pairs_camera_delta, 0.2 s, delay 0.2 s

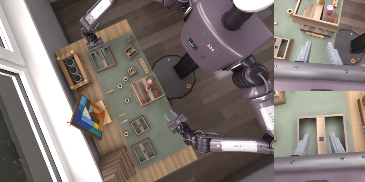R -262 -262 1125, 25 62 75, -91 41 -4, 44. L 196 143 946, -38 -46 80, 82 -57 6, 36. Base. Camera 1191, 0 -12 -99

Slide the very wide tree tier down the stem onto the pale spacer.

R: position x=-11 y=-8 z=+6 rotation rx=+0.2 ry=-0.4 rz=+1.4 | L: position x=+0 y=+0 z=+0 rotation rx=+0.1 ry=-0.1 rz=+0.0 | base forward=+0 left=+0 turn_left=+0.0
